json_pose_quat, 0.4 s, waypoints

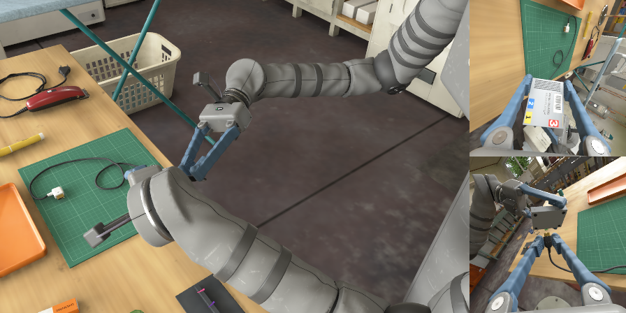R 506 -147 116, 45 86 -25, 75 -51 -41, 17. L 589 -85 113, 30 -69 -66, 31 -58 75, 69. Camera 446 449 676, -2 -75 -66, -100 2 2
{"right": {"position": [0.506, -0.147, 0.116], "rotation": [0.422, -0.749, -0.254, -0.442], "gripper": 0.017}, "left": {"position": [0.589, -0.085, 0.113], "rotation": [0.408, 0.886, 0.210, 0.070], "gripper": 0.069}}

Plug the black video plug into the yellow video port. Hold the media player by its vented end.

{"right": {"position": [0.480, -0.113, 0.125], "rotation": [0.453, -0.729, -0.129, -0.498], "gripper": 0.000}, "left": {"position": [0.576, -0.081, 0.126], "rotation": [0.481, 0.823, 0.296, -0.051], "gripper": 0.059}}
